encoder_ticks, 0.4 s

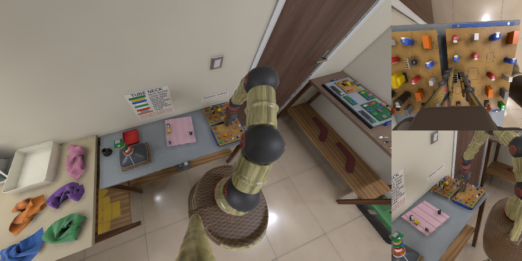R joints 23 32 40 82 0 27 62, 558 -219 51, -1 0 -100, -100 -10 1, 15. Torso joints 268. Camera 43 173 1002, 47 -11 -88, -22 -97 0
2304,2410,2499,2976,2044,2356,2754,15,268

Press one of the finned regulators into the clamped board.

2304,2410,2499,2976,2047,2355,2752,25,268
